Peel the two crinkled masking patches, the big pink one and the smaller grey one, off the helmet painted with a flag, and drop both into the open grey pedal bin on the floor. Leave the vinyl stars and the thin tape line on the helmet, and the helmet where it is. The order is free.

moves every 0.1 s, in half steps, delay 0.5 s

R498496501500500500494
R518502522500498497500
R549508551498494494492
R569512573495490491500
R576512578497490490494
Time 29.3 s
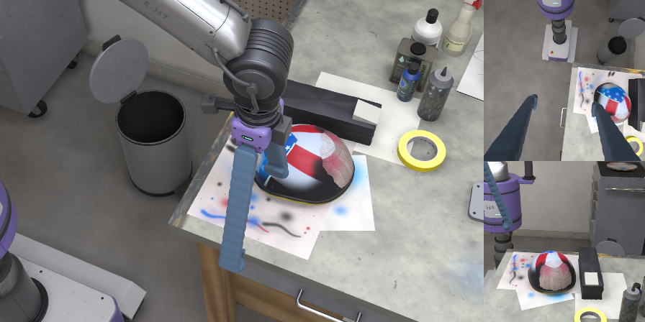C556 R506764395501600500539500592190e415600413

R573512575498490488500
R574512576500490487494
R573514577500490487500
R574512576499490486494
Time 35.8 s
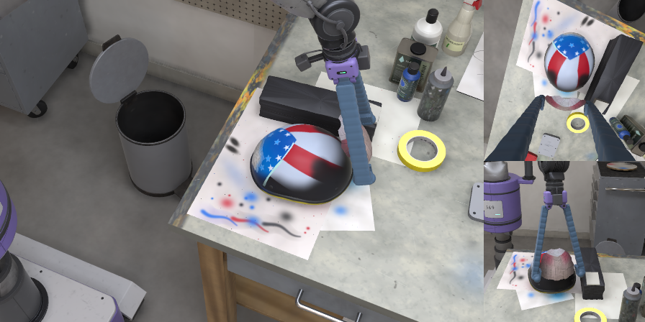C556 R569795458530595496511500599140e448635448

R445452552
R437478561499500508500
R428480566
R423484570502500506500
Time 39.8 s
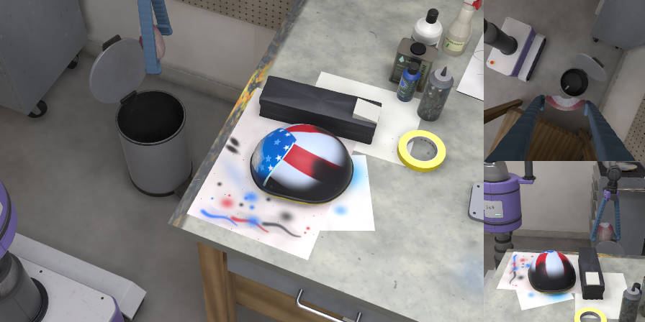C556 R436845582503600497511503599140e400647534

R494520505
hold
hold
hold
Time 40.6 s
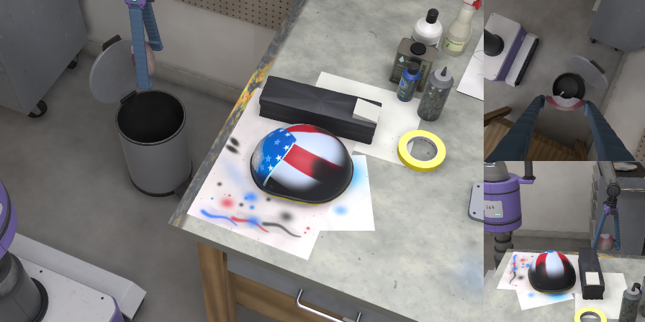C556 R426870591501600500511500599140e399669546

R489602514508500507500
R489602514511500507500
R487606513509500508500
R487602513509502508500
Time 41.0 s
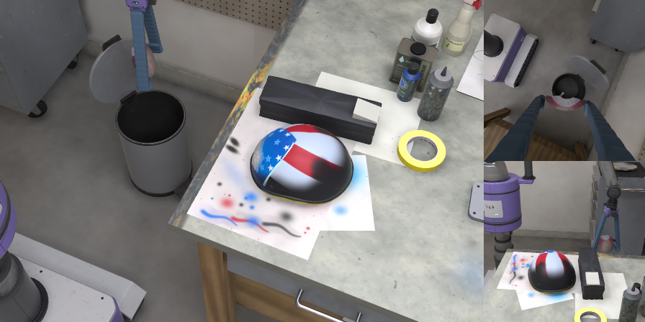C556 R425876591499600499511501599140e400672547

R489600514508502507500
R489592512508500504500
R490578510507500502500
R491566508506500501500
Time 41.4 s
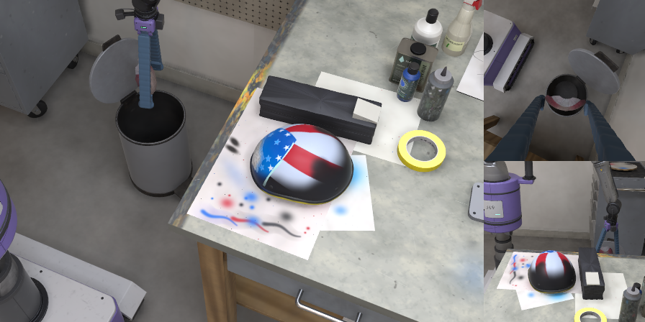C556 R423899594493600501511499599140e404695550

R491554505
R497530503
hold
hold
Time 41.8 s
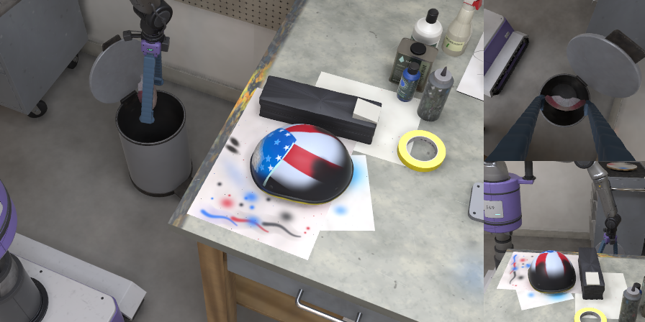C556 R421920596488599504511497599140e407717550

hold
hold
hold
R497498500500500500523
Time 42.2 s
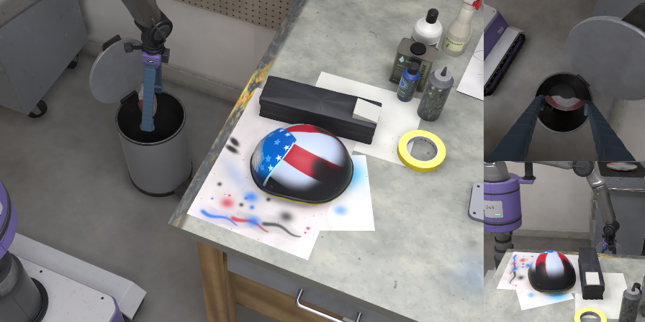C556 R420930597488599506511495599140e407729550

hold
R500498500
hold
hold
hold
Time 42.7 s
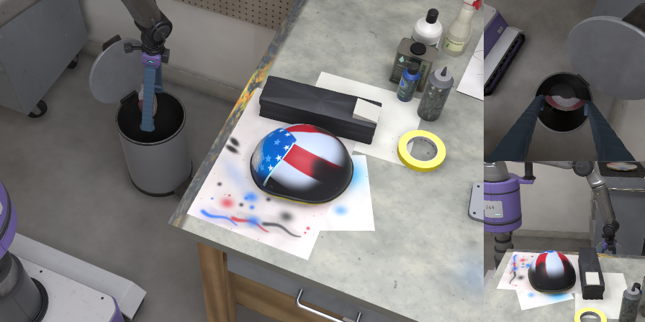C556 R420930597488599506511495599140e407728550

hold
hold
hold
hold
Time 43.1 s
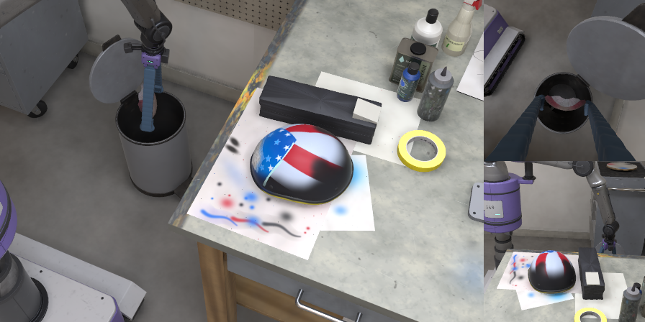C556 R420930597488599506511495599149e407728550

hold
hold
hold
hold
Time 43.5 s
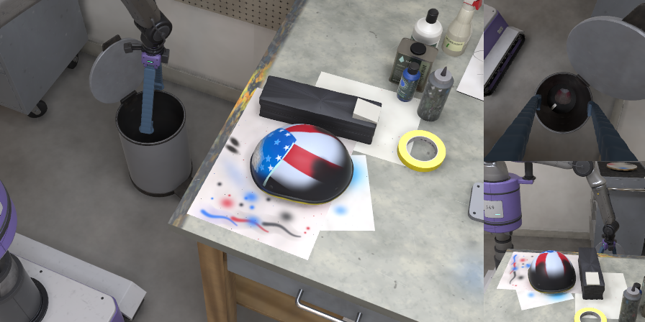C556 R420930597488599506511495599163e407728550

R506454498
R513408494
R515384493
R511390491
R512392493
R512388493
R514392492
